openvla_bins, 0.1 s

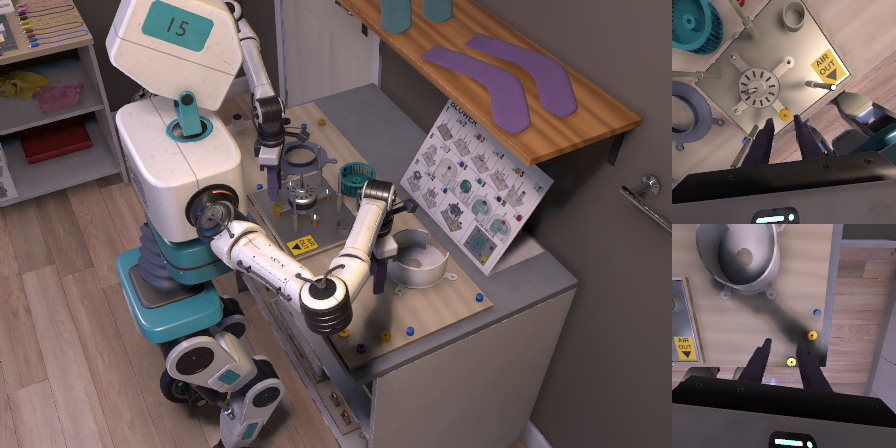R 87 128 1604, 0 72 69, 34 65 -68, 46. L -162 -89 1877, 0 73 69, -8 68 -72, 37. Base. Camera 2142, 0 -72 -69

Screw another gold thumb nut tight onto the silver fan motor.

119 140 127 128 129 131 92 128 111 119 128 126 126 73 128 128 128
